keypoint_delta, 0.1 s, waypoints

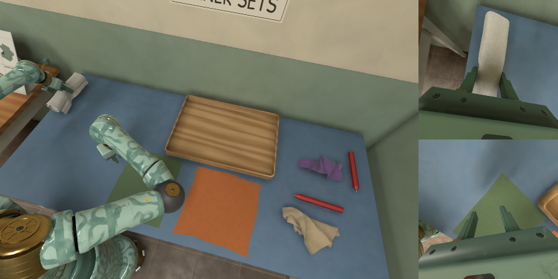R -304 762 389, -5 100 7, 76 -1 64, 50. L -690 812 782, 13 90 42, 96 -1 -27, 46. Base. Camera 874, 4 85 53, 100 -5 0

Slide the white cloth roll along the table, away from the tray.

R499500499500500500500499500 L521519496495500502507499501 B500500500
